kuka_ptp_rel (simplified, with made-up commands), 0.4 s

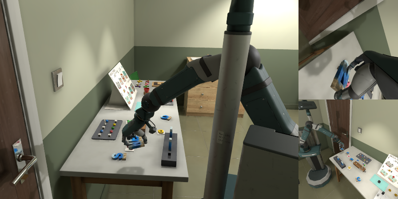R joints -83 26 102 20 -44, 144 570 113, 42 -1 -91, -45 87 -21, 44, tips 14 6 125, 15 85 125, 6 45 62. Torso joints 574. Base. Camera -557 78 635, 80 49 -35, 52 -85 2

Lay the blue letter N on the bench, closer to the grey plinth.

PTP_REL {A1 0.02, A2 -0.04, A3 0.05, A4 -0.03, A5 -0.01}
GRIP(29.4)
SET_base({forward 101.0, left 4.9, turn_left 5.95})
